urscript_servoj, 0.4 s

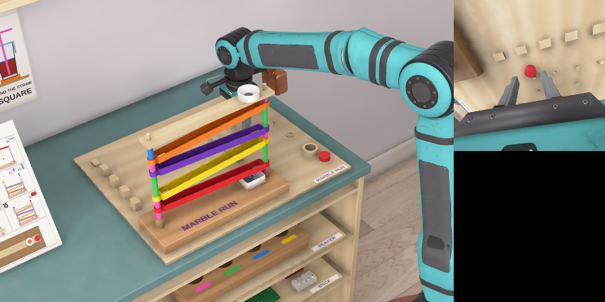R joints -6 5 104 0 71 102, 693 70 64, -1 1 -100, 99 -10 -1, 44. Camera -530 1051 1209, 63 -48 -62, -63 -77 -4
servoj([-0.1074, 0.0948, 1.8101, 0.0078, 1.2380, 1.7802])
rq_move(152)

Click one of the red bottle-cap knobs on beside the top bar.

servoj([-0.1071, 0.0990, 1.8134, -0.0006, 1.2288, 1.7838])
